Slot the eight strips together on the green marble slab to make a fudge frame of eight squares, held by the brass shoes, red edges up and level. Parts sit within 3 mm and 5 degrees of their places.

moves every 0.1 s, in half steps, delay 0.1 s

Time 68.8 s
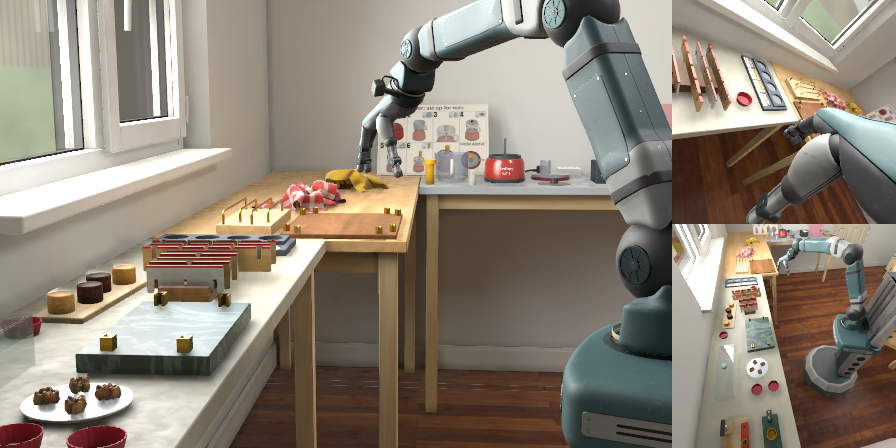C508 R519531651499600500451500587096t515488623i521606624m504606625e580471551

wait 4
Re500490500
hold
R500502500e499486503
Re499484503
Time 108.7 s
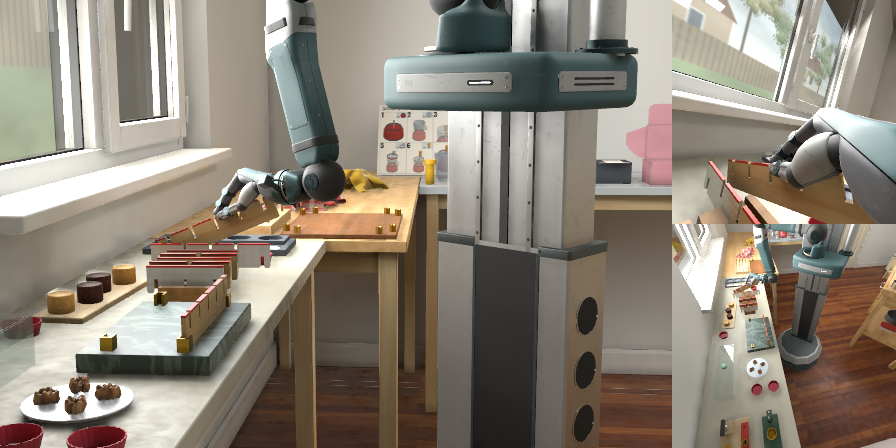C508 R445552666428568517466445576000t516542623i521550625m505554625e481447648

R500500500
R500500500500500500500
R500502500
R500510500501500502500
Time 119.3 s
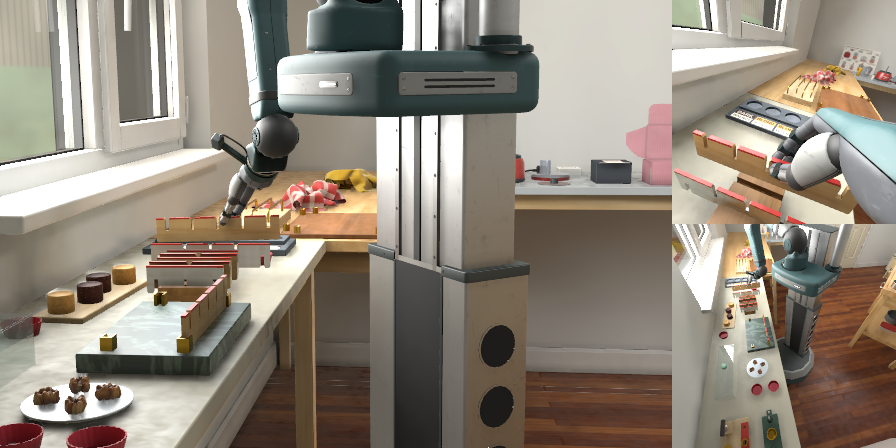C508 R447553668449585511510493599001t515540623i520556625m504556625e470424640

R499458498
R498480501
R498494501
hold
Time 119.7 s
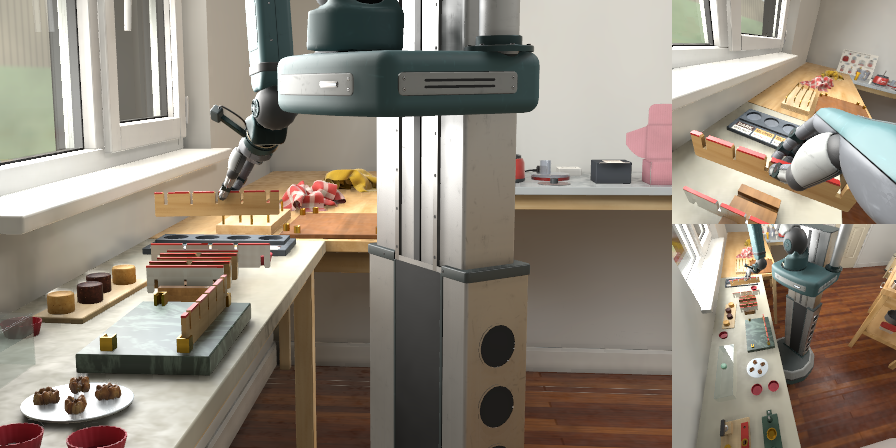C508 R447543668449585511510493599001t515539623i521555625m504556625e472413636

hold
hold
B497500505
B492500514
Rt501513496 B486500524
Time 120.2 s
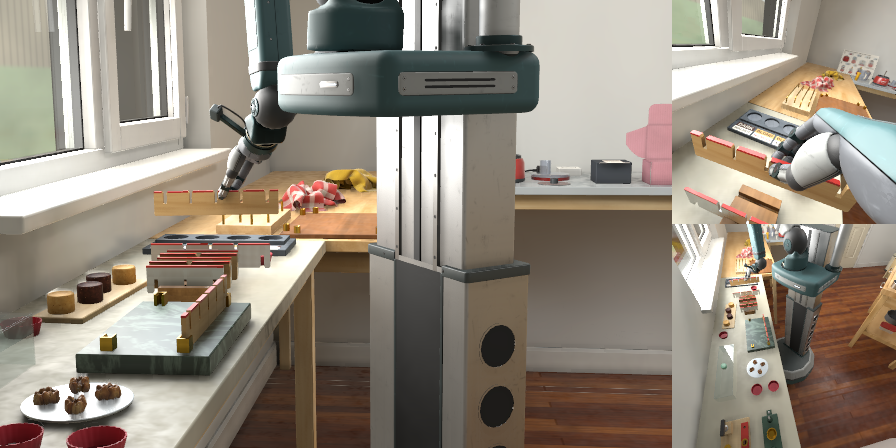C508 R446543667449585511510493599001t515539623i521555625m504556625e472413636

B480500532
R500500500 B475499539
B471499546
B467499553
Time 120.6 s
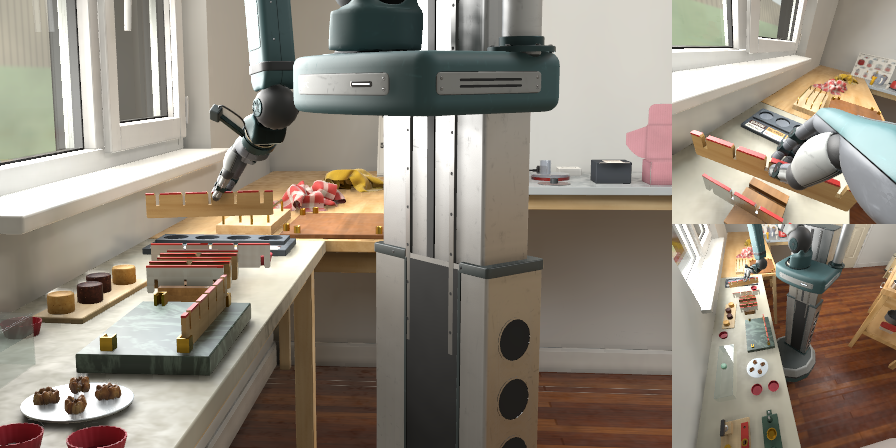C508 R444543663448585505499493600001t515539624i521555625m504556625e473413634

B464498561
B461498568
R499500498 B458498571
B457498575
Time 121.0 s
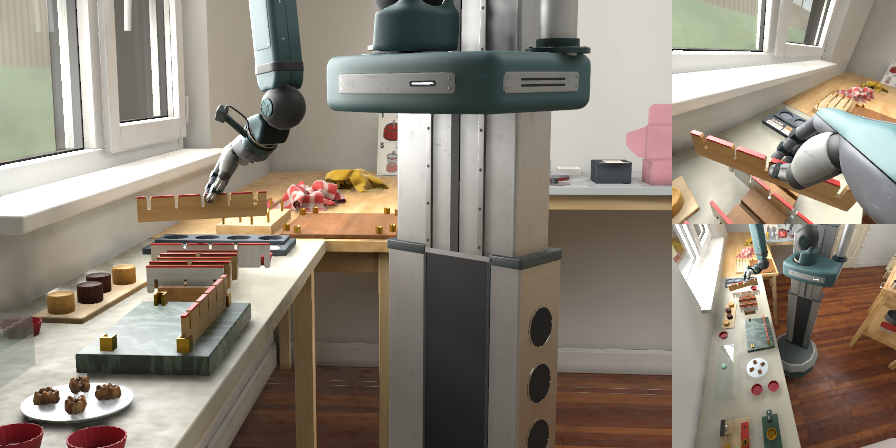C508 R442543656448585495479493598001t515539624i521555625m504556625e476413634

B457497578
B457497578
B457497575
B459497573
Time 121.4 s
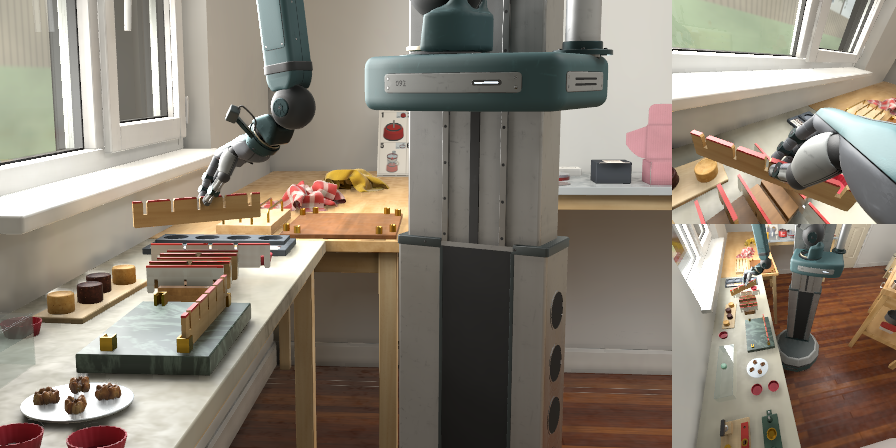C508 R441543647451585482457494590001t515539624i521555625m504556625e480413633

B462498569
B465498563
B468498557
B472498550
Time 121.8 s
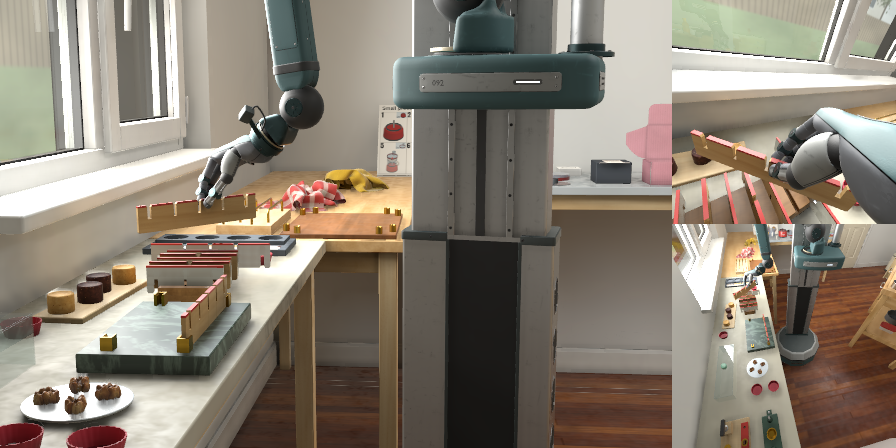C508 R442543639456585472439494579001t515539624i521555625m504556625e483413634

B477499540
B483499530
R499500498 B488499521
R500500500 B493499513
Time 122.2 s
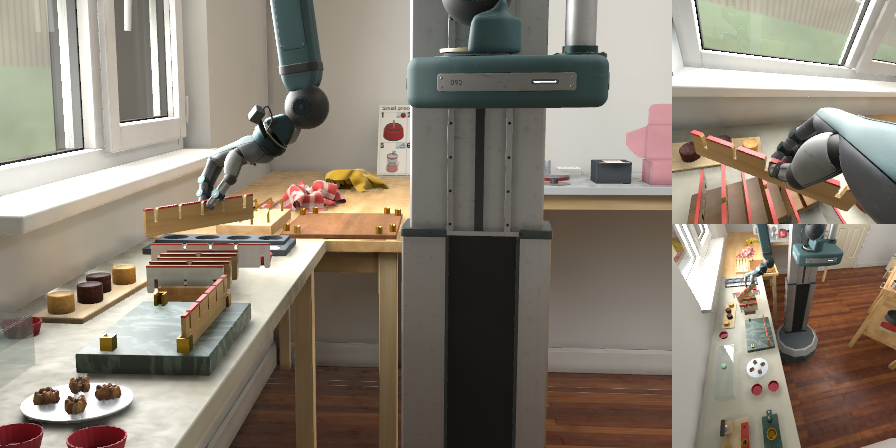C508 R444543634460585467429494570001t515539624i521555625m504556625e485413634

hold
hold
hold
Rt500514495i499492497
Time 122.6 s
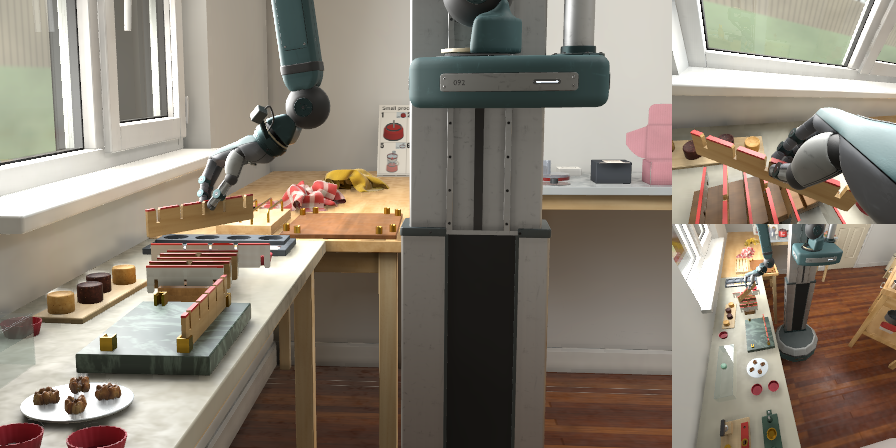C508 R444543634460585466428494569001t515539624i521555625m504556625e485413635

hold
hold
hold
hold
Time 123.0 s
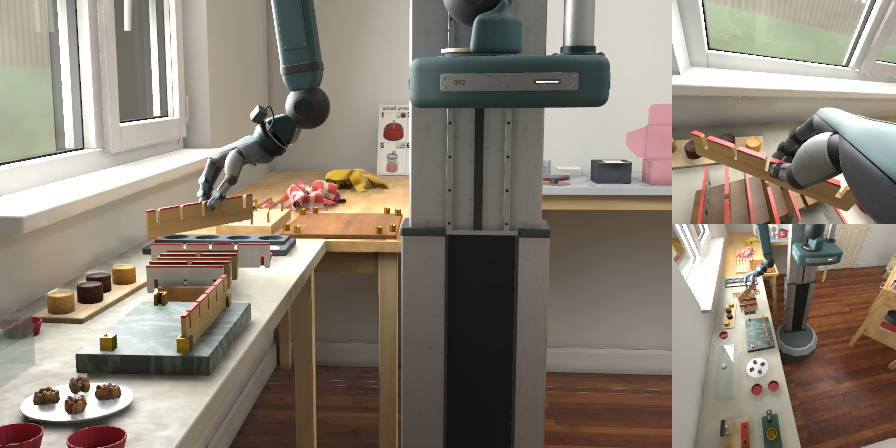C508 R444543634460585466427494568001t514540624i520555625m504556625e485413635

hold
R486500473500492500500 B500500500
R471500443501484502500
R463500424501480502500
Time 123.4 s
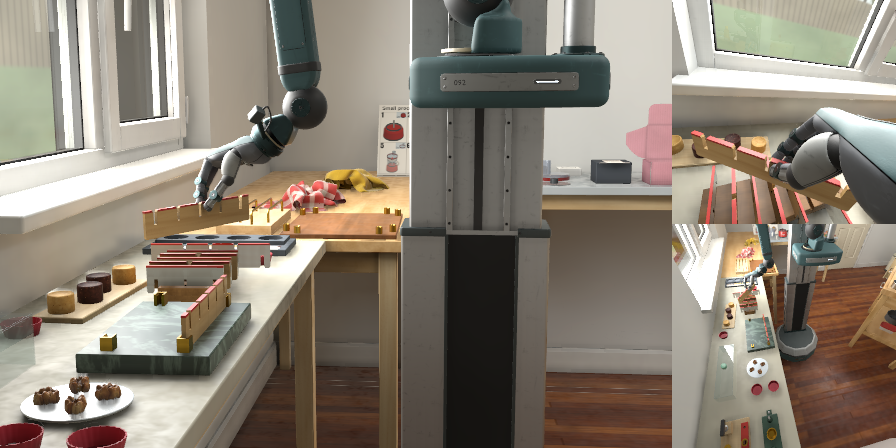C508 R442543629462585464425493565001t514540624i520555625m504556625e485413633

R461500414500478500500
R465500408500478500500
R470500404499478503500
R473498401499478503500
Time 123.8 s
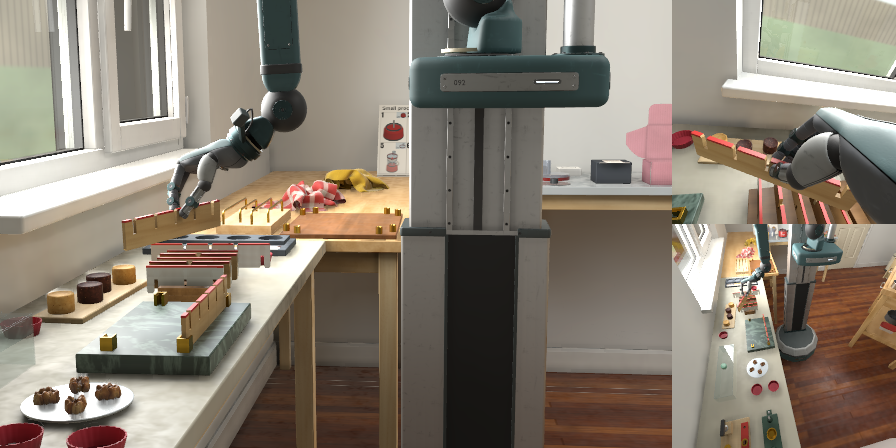C508 R435543610467585459415492552001t514540624i520555625m504556625e483414621

R479500400501478502500
R484500400501478502500
R487500399499478503500
R492500399499478503500
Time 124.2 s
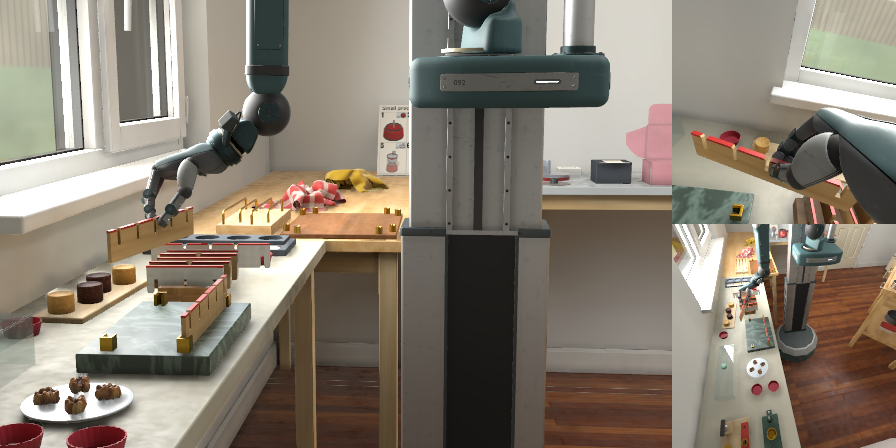C508 R430543589473585454408491537001t514540624i520555625m504556625e484415609

R496500399500480500500
R501506400500480500500
R504516403499480503500
R506536417499484503500
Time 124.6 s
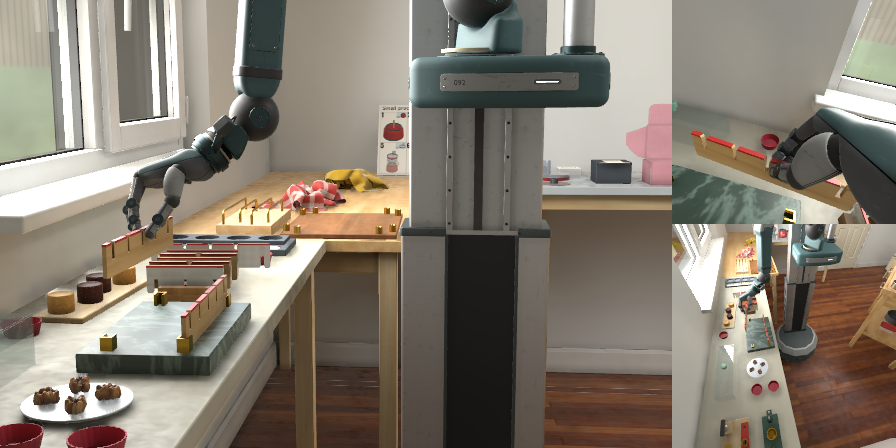C508 R430544567480585451403490522001t514540624i520555625m504556625e486417597

R508554436498488501500
R506552458500492500500
R504540479500496500500
R504524490
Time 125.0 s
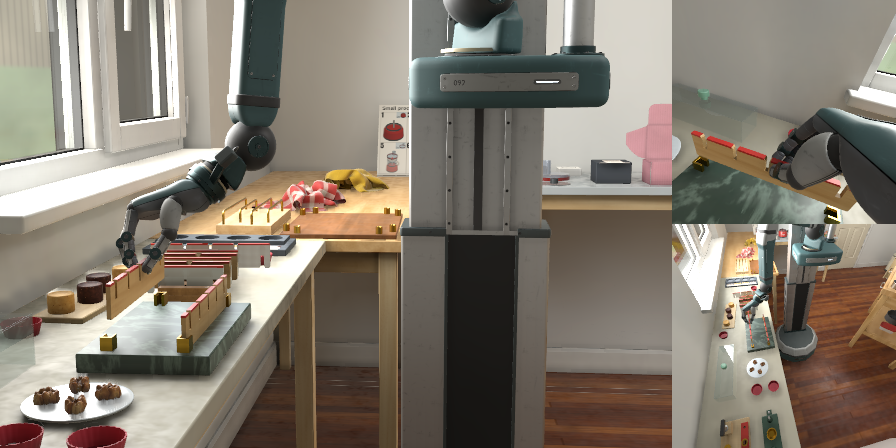C508 R431555555484585449401490514001t514540624i520555625m504556625e484428588

R502510495
R499502498500500500500
R500500500
hold
hold
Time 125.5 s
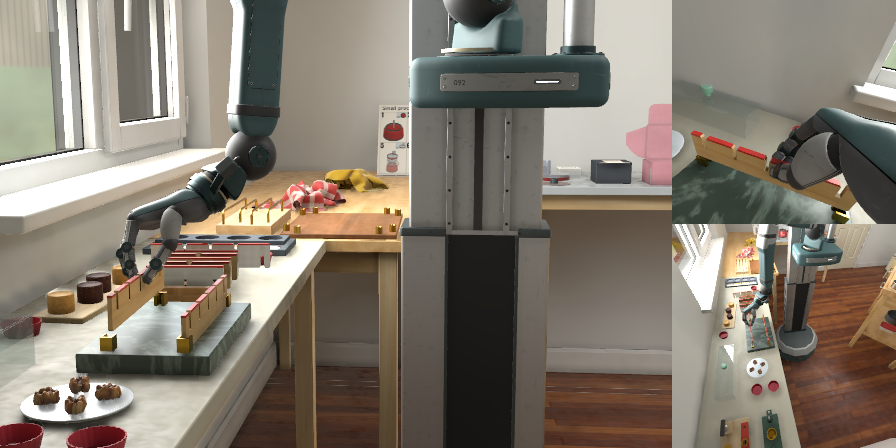C508 R432557554485584449401490513001t514540624i520555625m504556625e484431587

R496502502
R494504502499502498500
hold
R499500503
hold
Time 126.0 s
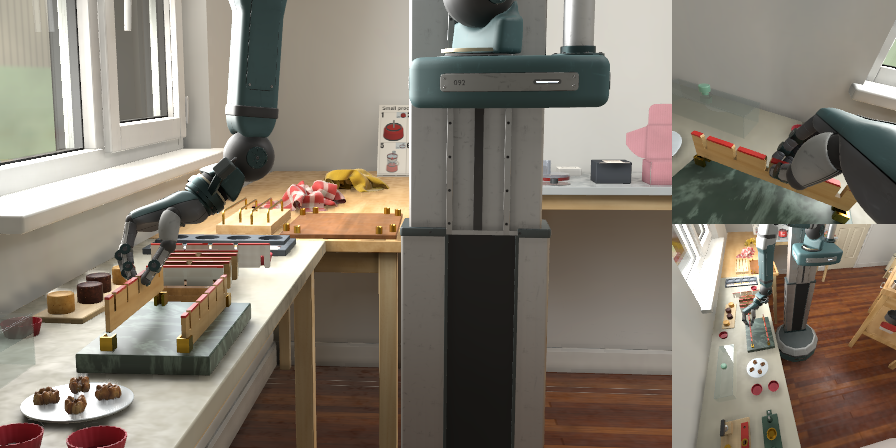C508 R431558554485584448401491514001t514540624i520555625m504556625e483431587

hold
hold
R497502499
R497504499
R499506498
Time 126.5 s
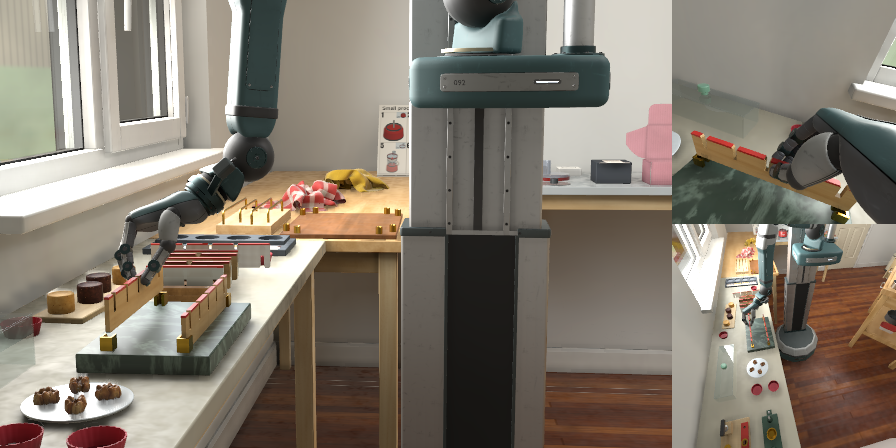C508 R431558554485584449401491514001t514540624i520555625m504556625e483432587

R500508500
R500510500
R500510500
R500510500
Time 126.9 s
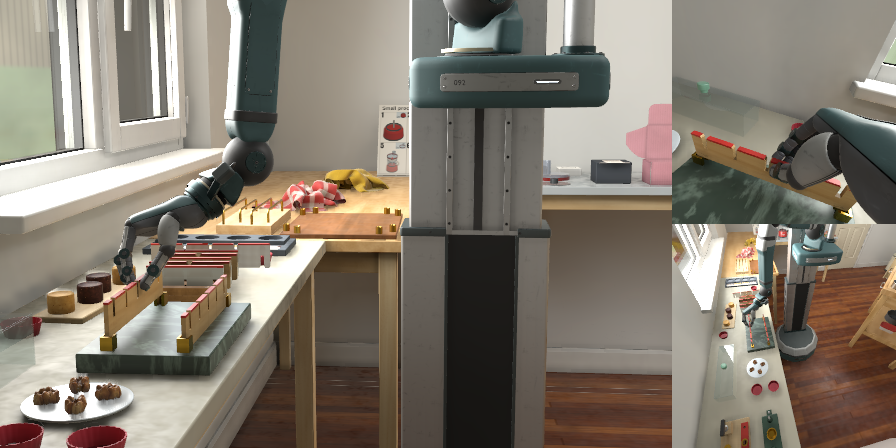C508 R431560554485584449401491514001t514540624i520555625m504556625e483433587

R500510500
R501510502
R501508502
R500508500
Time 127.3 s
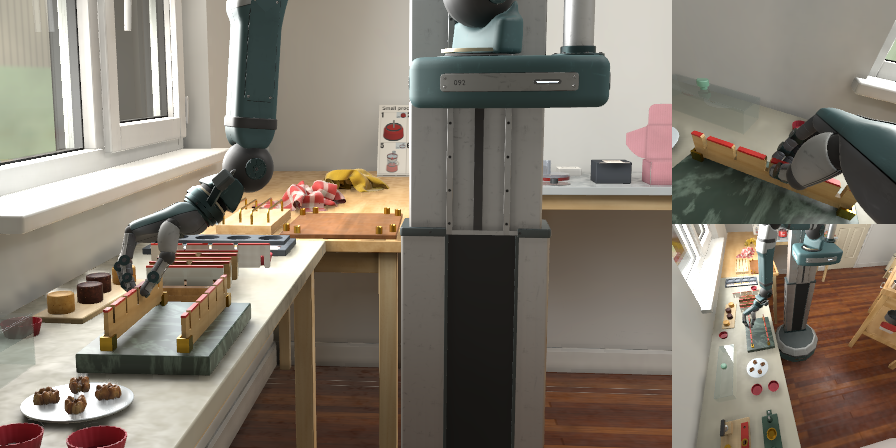C508 R431562554485584449401491514001t514540624i520555625m504556625e482436587

R500510500
hold
hold
Rt501510496i500493497m500496498
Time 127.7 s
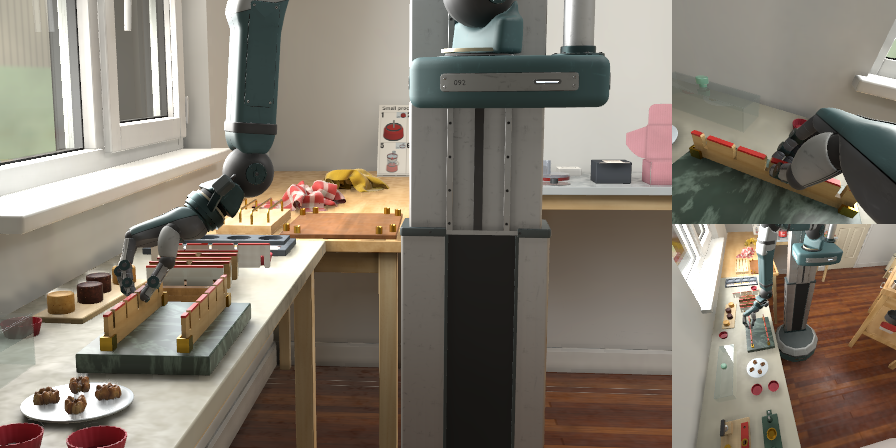C508 R430563554484584448401491514001t514540624i520555625m504556625e482437587

R500500500t500503499i500498499m500499499
Rt500499500i500501500m500501500
Rt500497500i500503500m500503500
Rt500497500i500503500m500503500
Rm500503500
R500496500t500498500
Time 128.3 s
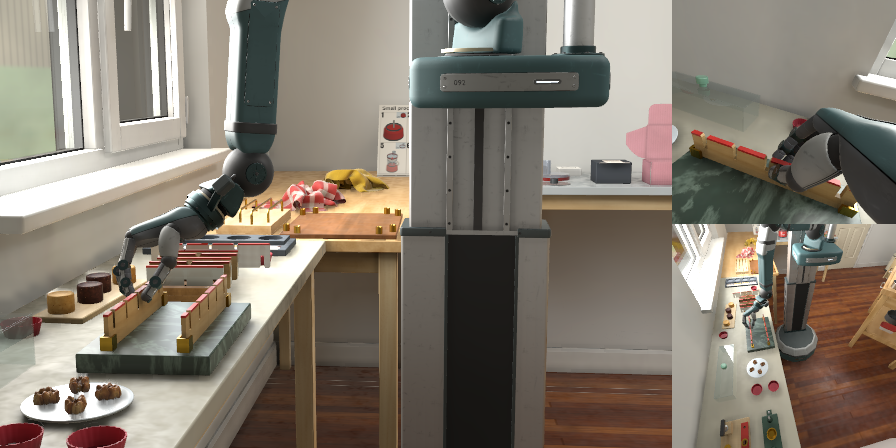C508 R430563554485584449401491514007t514537624i521558625m504559625e482437587

R502478499t500498500i500501500
R506458498t501498500
R517442488499498498500
R533434475499494494500
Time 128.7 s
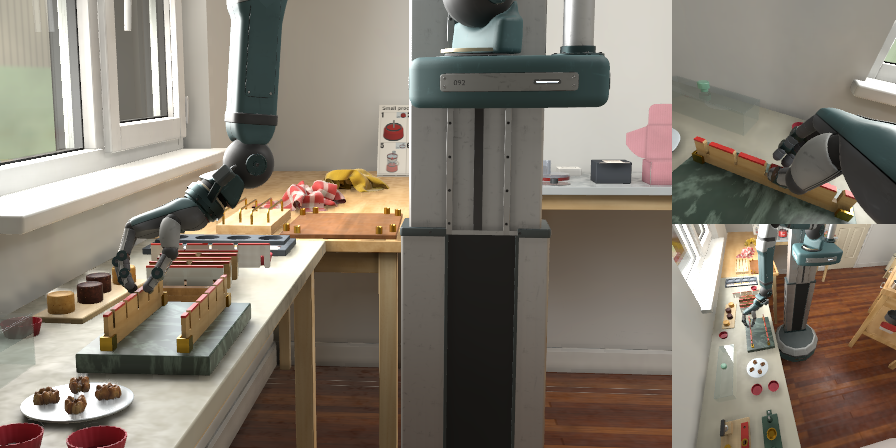C508 R431559554485584448401491514011t514534624i521560625m504560625e483432587

R556448463502490490500
R574470453504486490500
R584488451503484488500
R587498454505484487500
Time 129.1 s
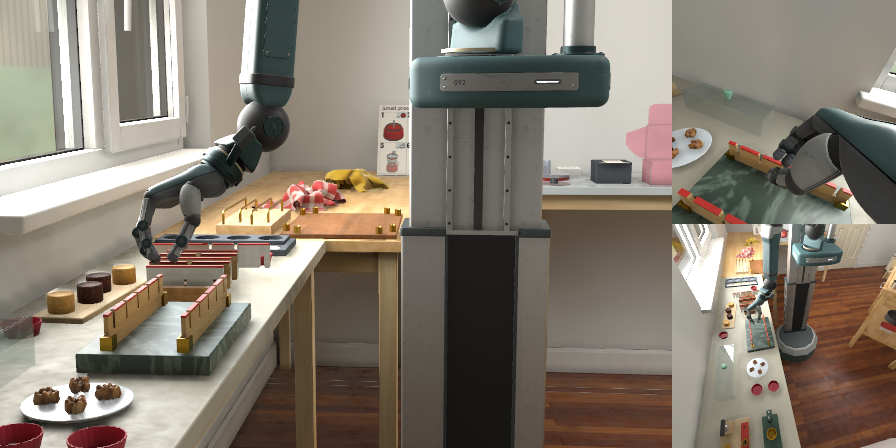C508 R443548547493586449400497507011t515534624i521560625m504561625e490419584

R590500457505484487500
R592500461505484487500
R594500465505484487500
R595500468505484487500
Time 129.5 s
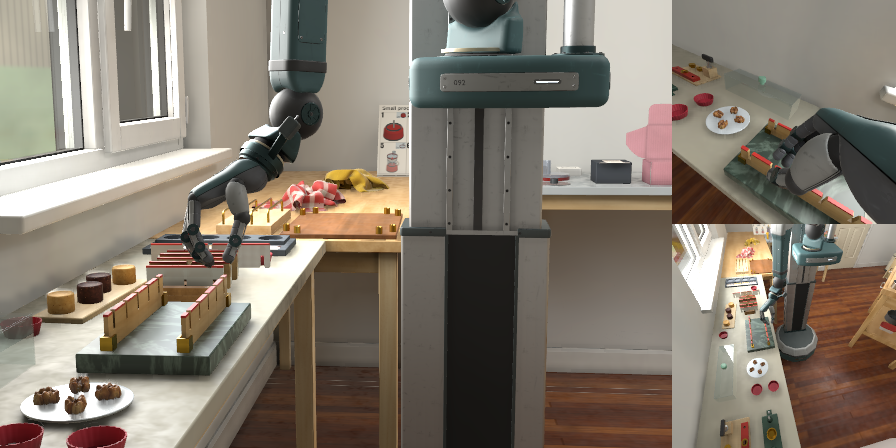C508 R463548539507588452400506495011t515534624i521560625m504561625e498415576

R596498474507484486500
R594500480508484488500
R581500485506486489500
R565500490507490491500
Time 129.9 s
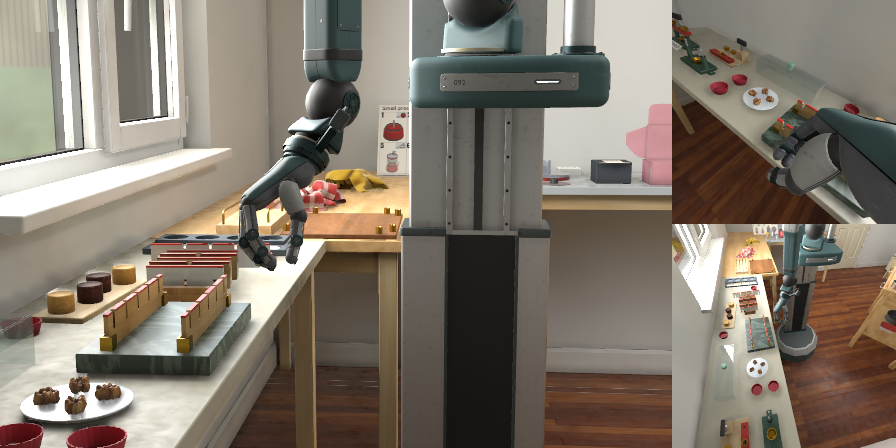C508 R483548534521589459402516484011t515534624i521560625m504561625e507411570

R538498492504494494500
hold
R504500498
hold
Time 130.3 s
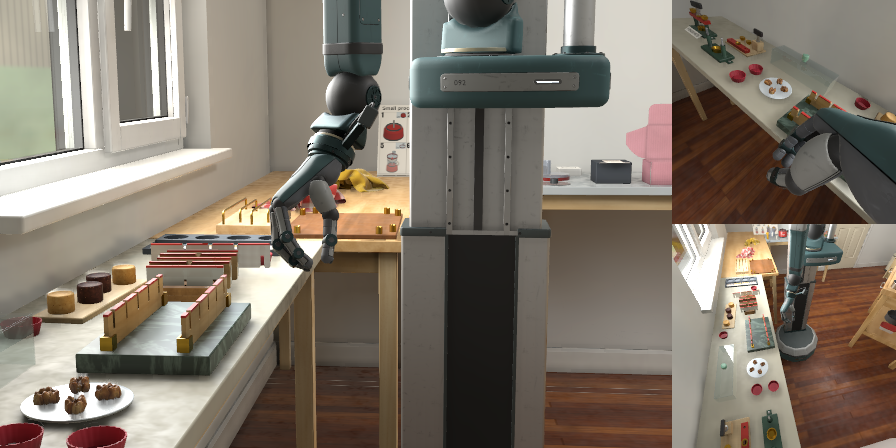C508 R492547533527589463404520480011t515534624i521560625m504561625e511409568

hold
hold
R499468498
R499434498
R501420502
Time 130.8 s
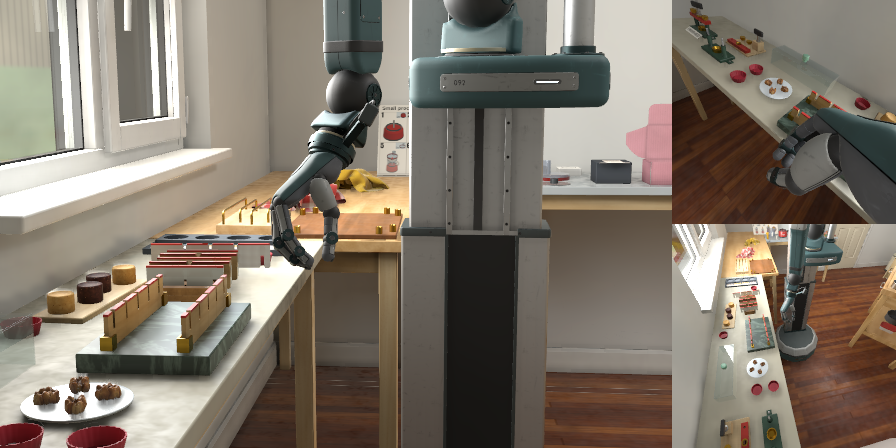C508 R492545533527589463404521480011t515534624i521560625m504561625e512406569

R503424501
R501454497
hold
R499500498
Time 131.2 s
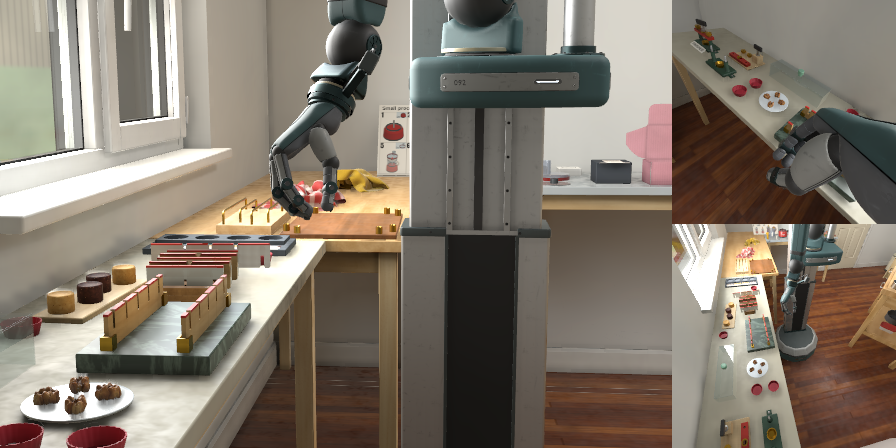C508 R493530533527589463404520480011t515534624i521560625m504561625e520394578

hold
hold
B504500500
B510500501
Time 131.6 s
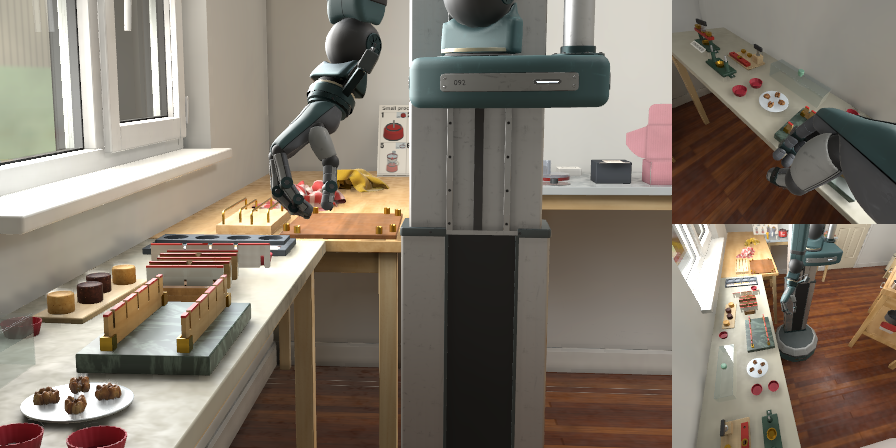C508 R493530533527589463404521480011t515534624i521560625m504561625e520394578

B517500503
B524500504
B531500505
B538500507
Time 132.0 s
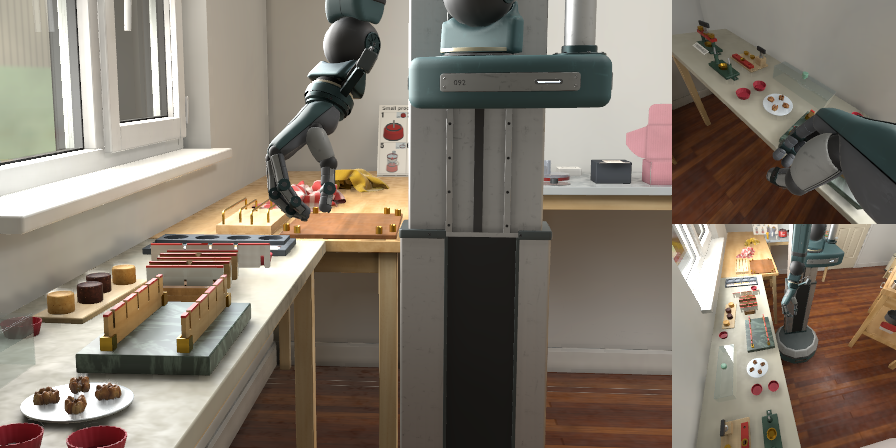C508 R492530526527589463404521480011t515534624i521560625m504561625e519394571

B543500507
B548501507
B553501508
B559501507
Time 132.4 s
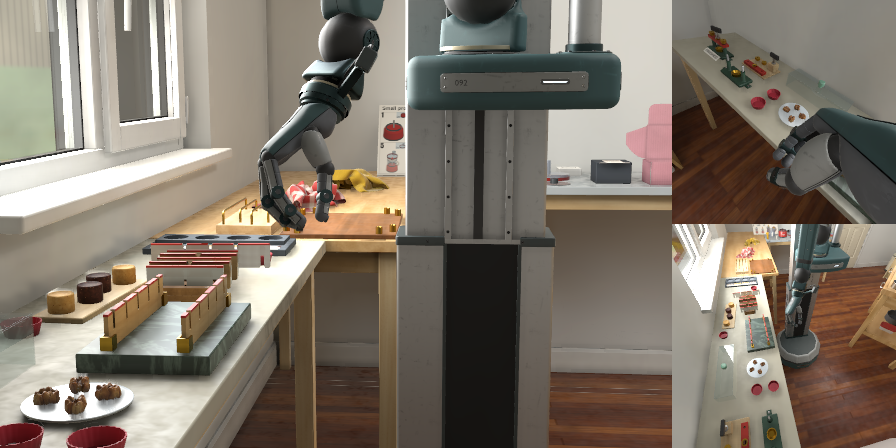C508 R491530506528589463405521478011t515534624i521560625m504561625e517394551

B562500506
B565500507
B568501509
B570501510
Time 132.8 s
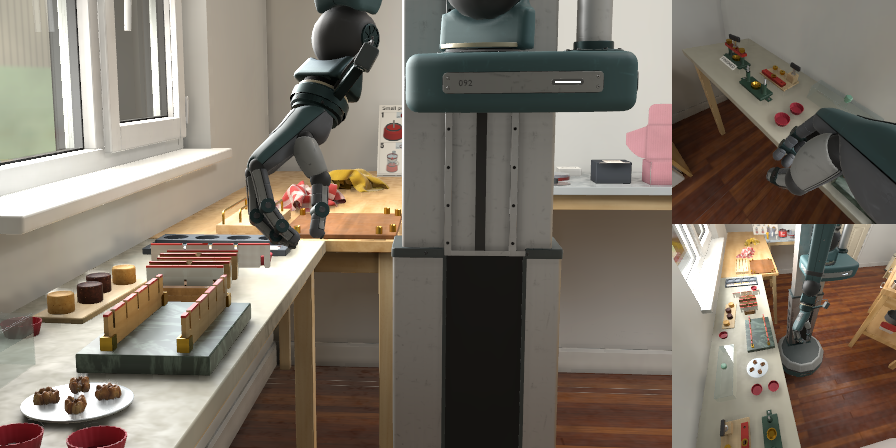C508 R490530478528589464405521476011t515534624i521560625m504561625e516394524

B570501508
B571501508
B571501508
B570500507
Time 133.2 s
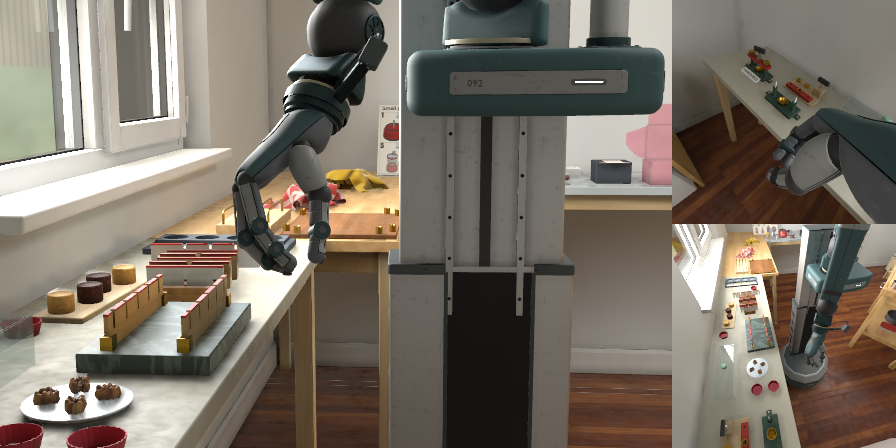C508 R491530445530589465406521473011t515534624i521560625m504561625e515394491

B567500507
B565501509
B562501509
B558500506
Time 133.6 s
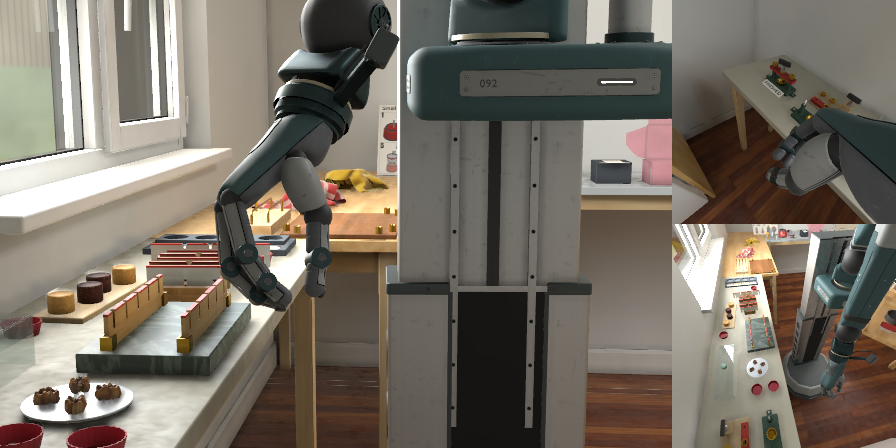C508 R492530413530589466407521471011t515534624i521560625m504561625e514394460

B554500505
B549500507
B543500507
B537500505
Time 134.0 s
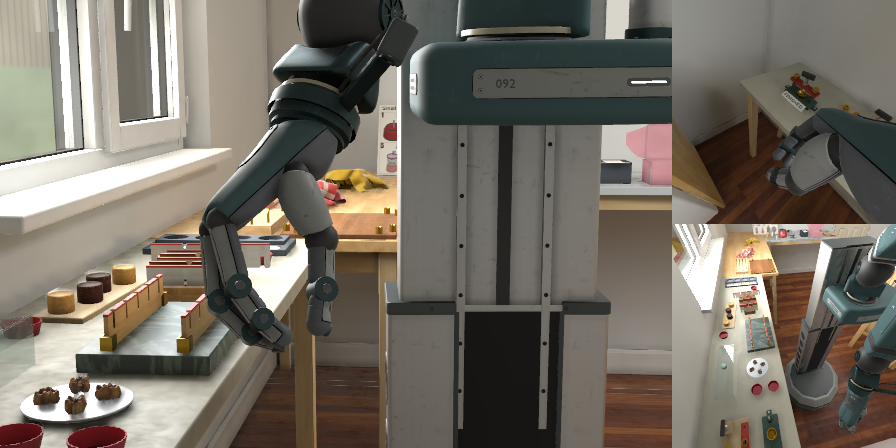C508 R493530388531589466407521469011t515534624i521560625m504561625e514394436

B531500504
B525500503
B518500503
B511500502
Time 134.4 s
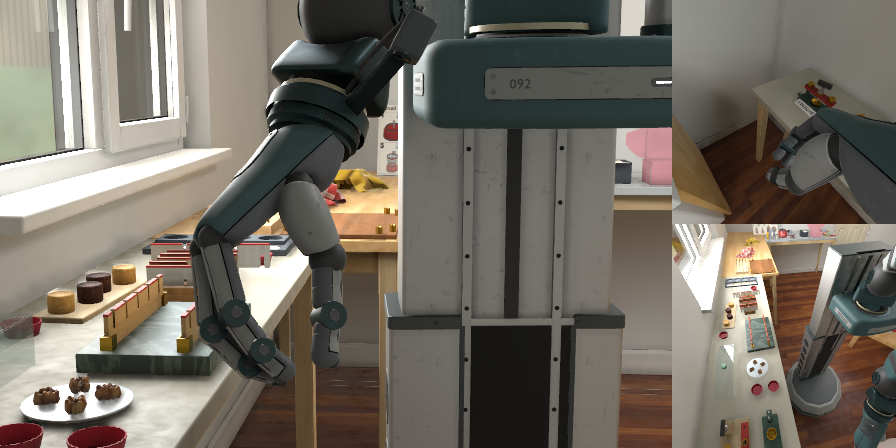C508 R494530373531589467408521468011t515534624i521560625m504561625e515394421

B504500500
B500500494
B500500486
B501500477
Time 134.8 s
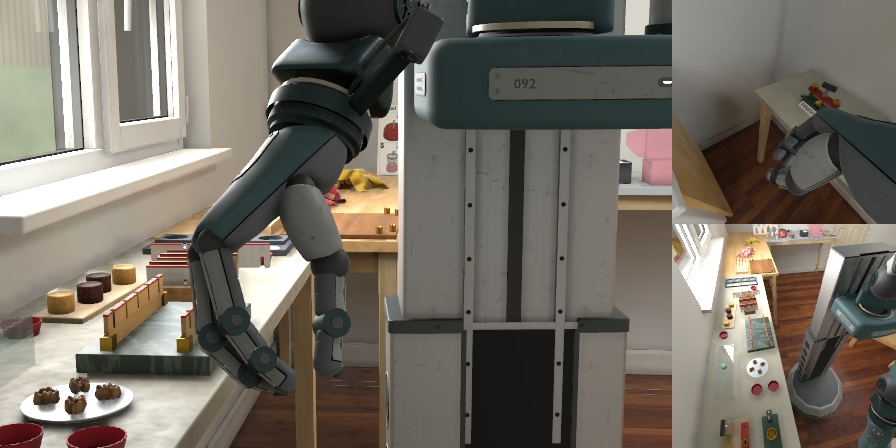C508 R494530370531589467408521468011t515534624i521560625m504561625e515394418

R499500498 B501500469
B502500461
B502500453
B502500446
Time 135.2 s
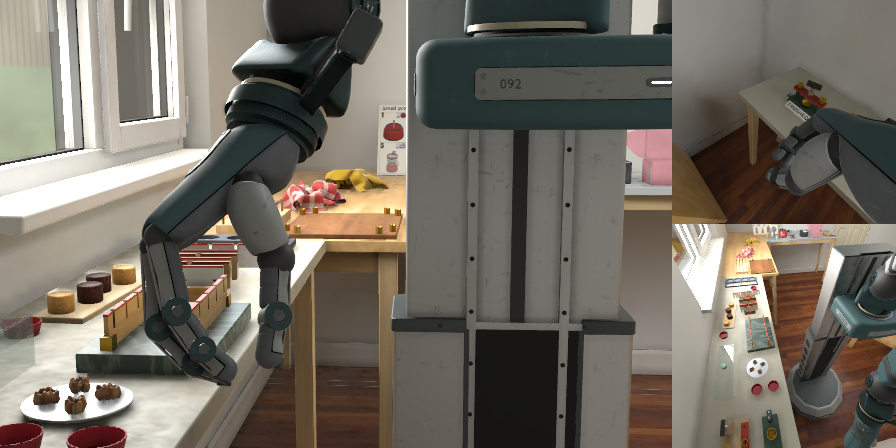C508 R484530375528589464405521476011t515534624i521560625m504561625e509394421

B503500441
R498500501 B503500435
B503500430
B503500426
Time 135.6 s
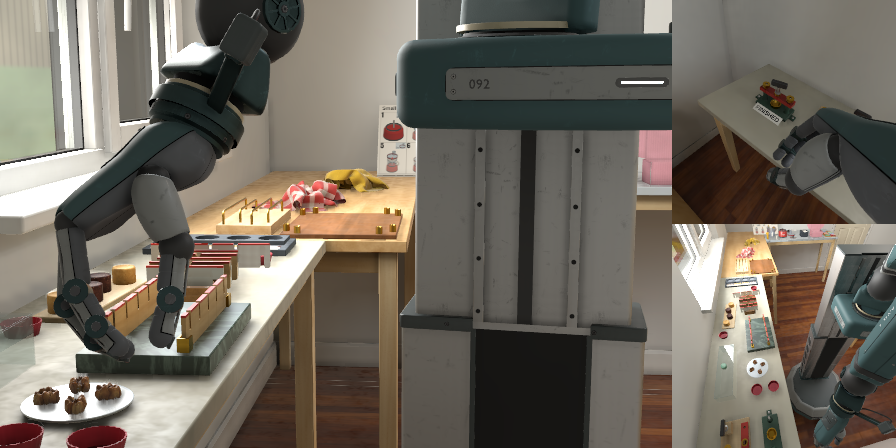C508 R466530387521589459402520494011t515534624i521560625m504561625e499394427

B504500423
B504500421
B504500420
B503500419
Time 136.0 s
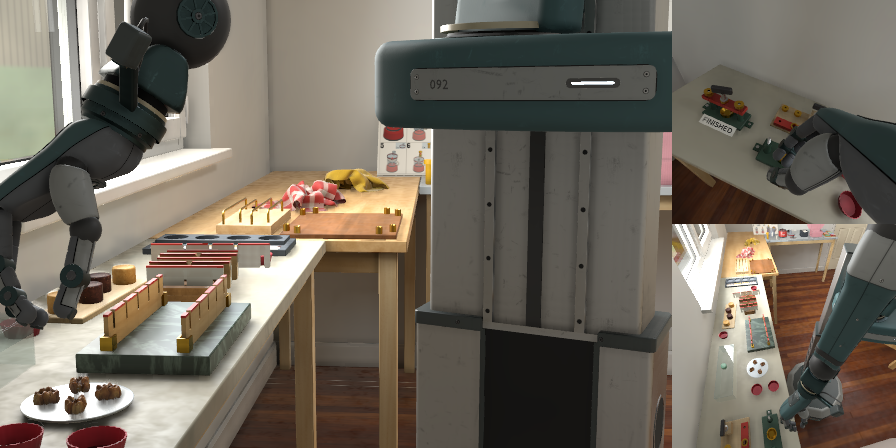C508 R446530407511589456404521517011t515534624i521560625m504561625e487394438

B503500419
B504500421
B504500424
B503500427
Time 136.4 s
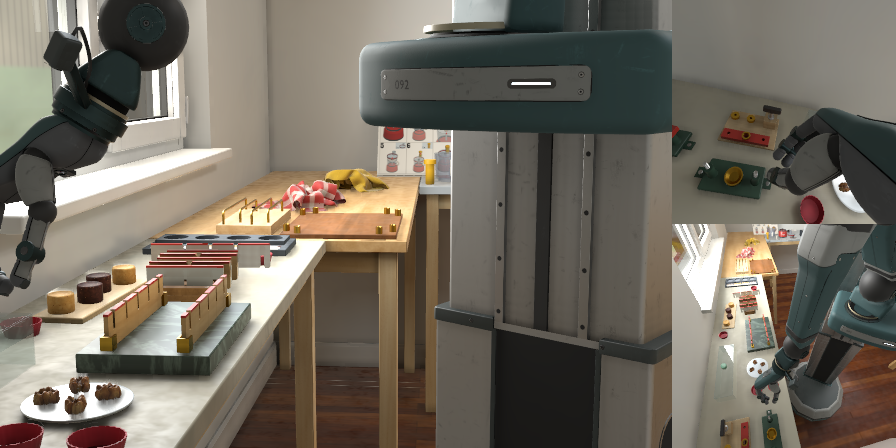C508 R430530433500589454411521540011t515534624i521560625m504561625e479394453

R501500502 B503500431
B503500437
B503500443
B502500449
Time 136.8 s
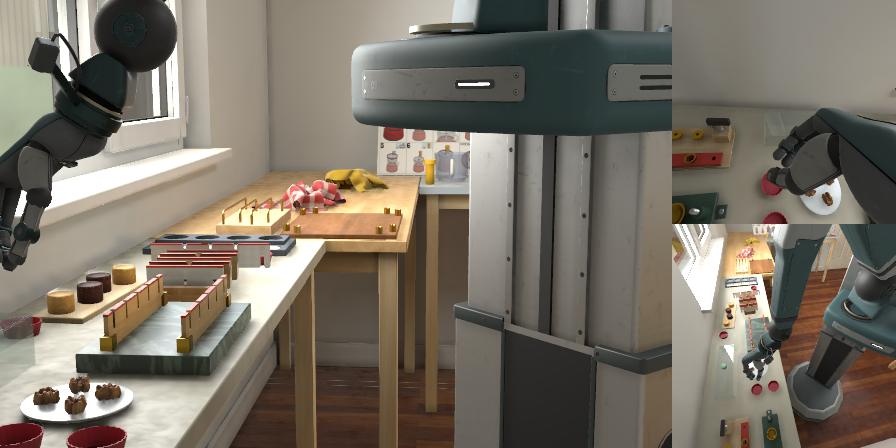C508 R423530457490589455421521558011t515534624i521560625m504561625e474394467

R500500500 B502500456
B502500465
B502500473
R499500498 B501500481
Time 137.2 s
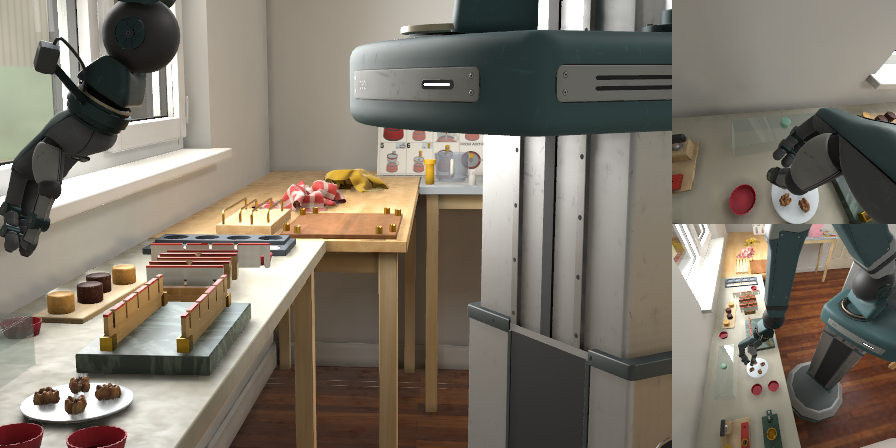C508 R420530473484589457430521568011t515534624i521560625m504561625e473394476

B500500490
hold
hold
hold
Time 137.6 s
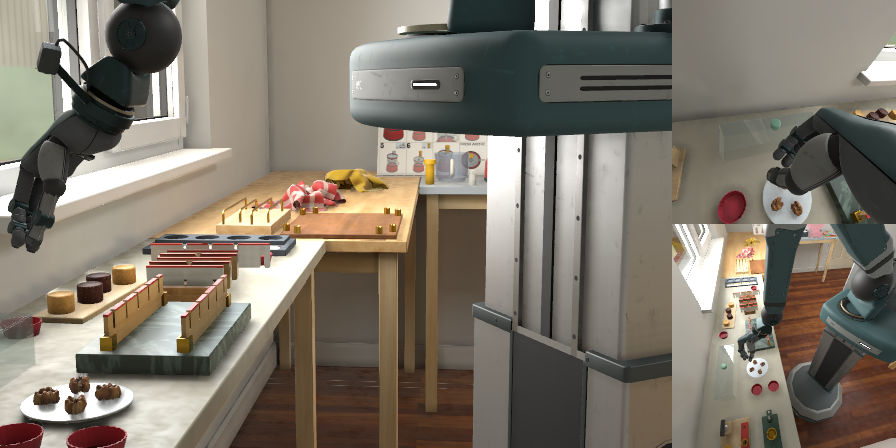C508 R420530478483589457432521571011t515534624i521560625m504561625e472394478

R500500500
hold
hold
R494508531501508502500
R487518566502516506500
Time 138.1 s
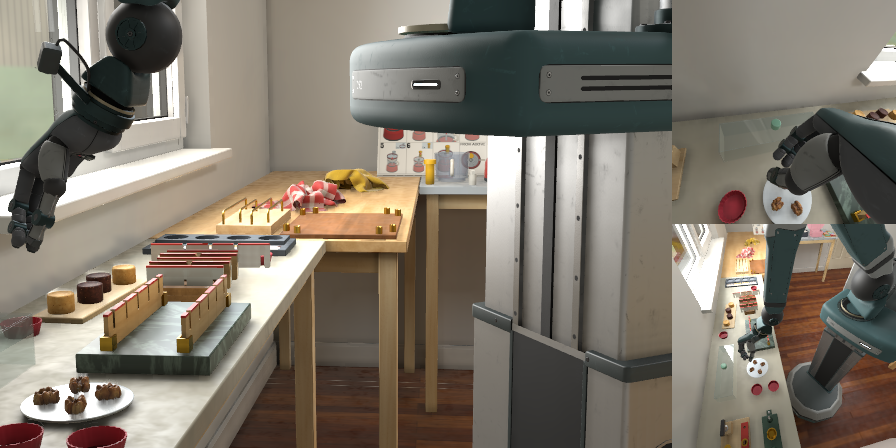C508 R420530478483589457432521571011t515534624i521560625m504561625e472394478

R484524590503520507500
R485524602503522507500
R491524606505522507500
R496524608505522507500
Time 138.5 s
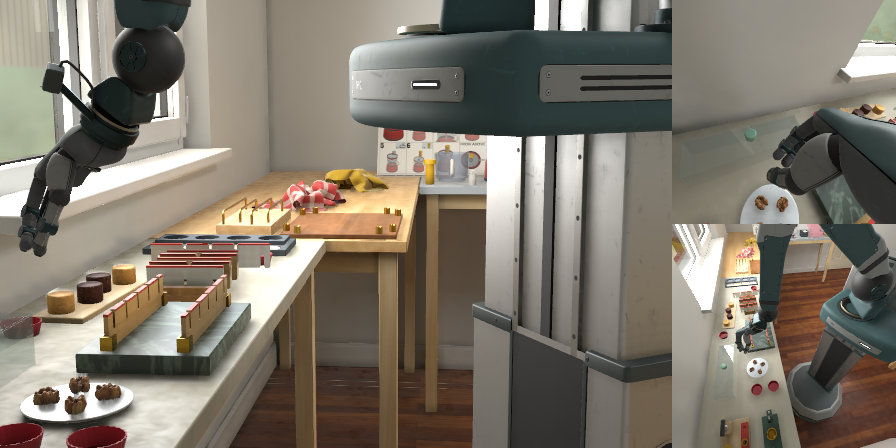C508 R416535495473588462442517580011t515534624i521560625m504561625e469399488

R499524611505522507500
R502524612505522507500
R506520611505522507500
R510518611507520506500
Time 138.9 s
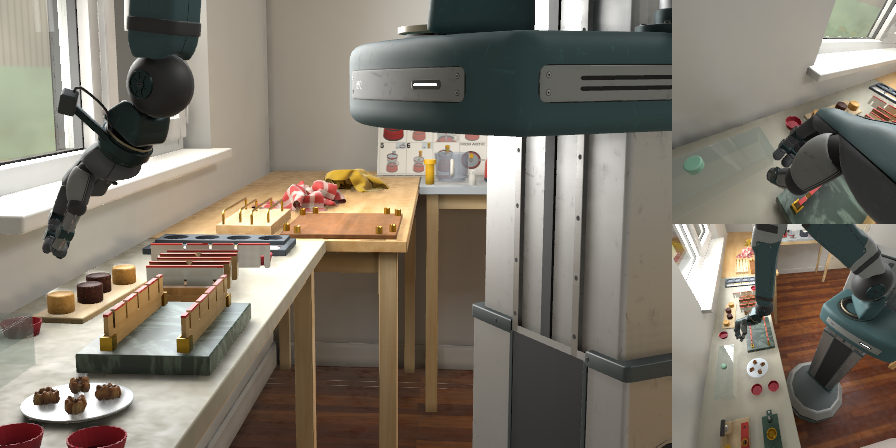C508 R415540519463588470455512589011t515534624i521560625m504561625e468407501

R515518611507520506500
R517518610507520506500
R520516609506520504500
R522514608506520504500
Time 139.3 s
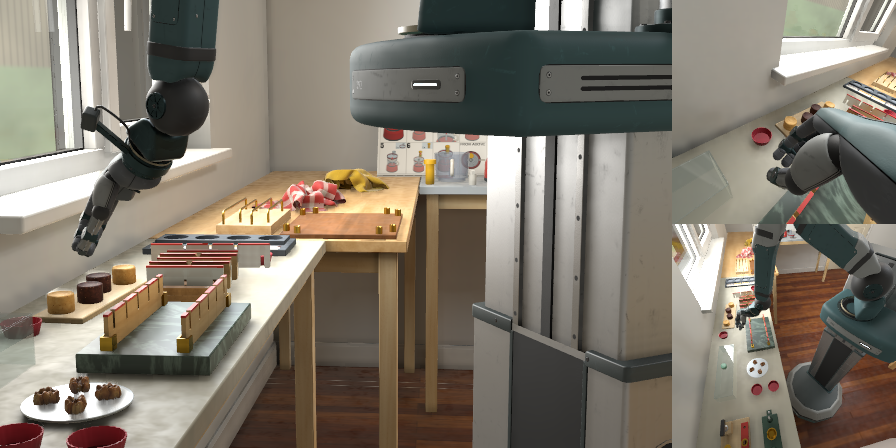C508 R416544542455587479469506595011t515534624i521560625m504561625e470413513

R524512607506518504500
R527510608506518504500
R528510607506518504500
R530508607506516504500
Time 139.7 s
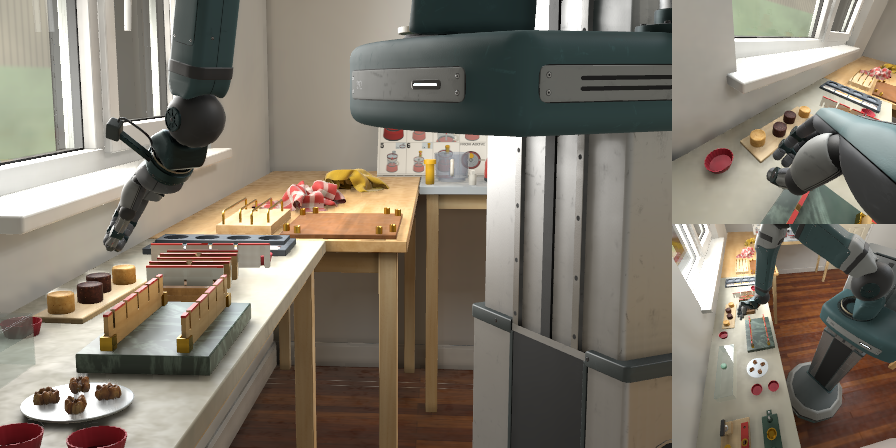C508 R420547566450586489482502598011t515534624i521560625m504561625e475420524

R536508604506516504500
R540508605505516502500
R544508603505516502500
R547510600506516504500
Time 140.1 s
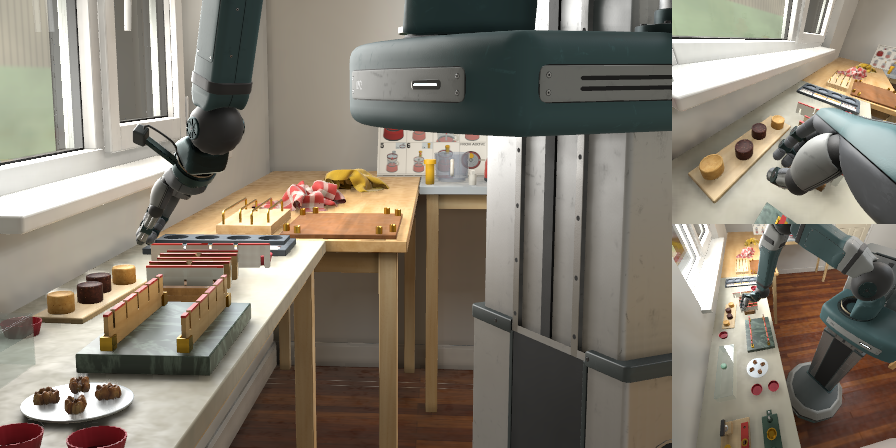C508 R427549589448585499495498600011t515534624i521560625m504561625e481426533

R548520593506516504500
R549532584505514502500
R542538563504510500500
R531538541504506500500
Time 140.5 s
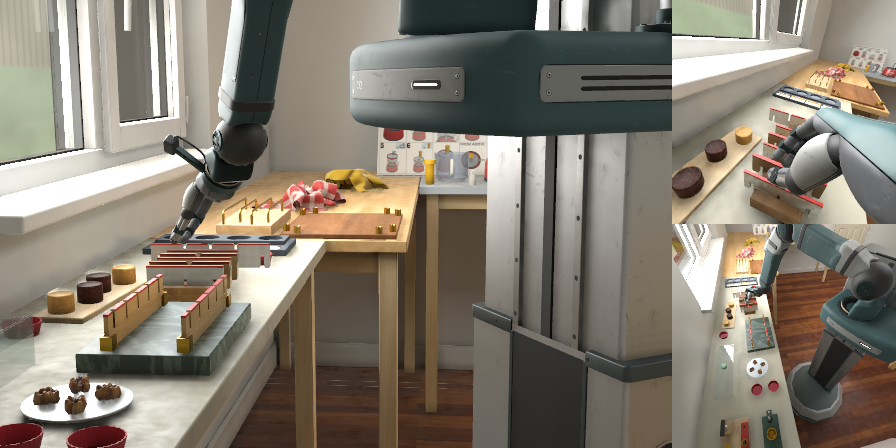C508 R436553610446584508506494600011t515534624i521560625m504561625e487436541

R519524520503504501500
R509510507
R503502503
hold
